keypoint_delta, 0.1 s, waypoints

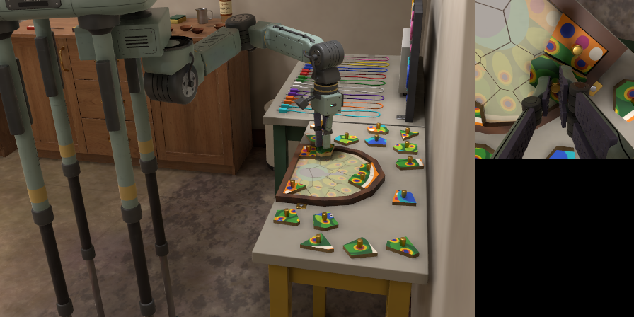R 208 656 1420, 0 100 0, -35 0 94, 9. Base. Camera 707, -2 44 90, 100 5 0

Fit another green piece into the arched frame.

R500504499496500509503500491 B500500500
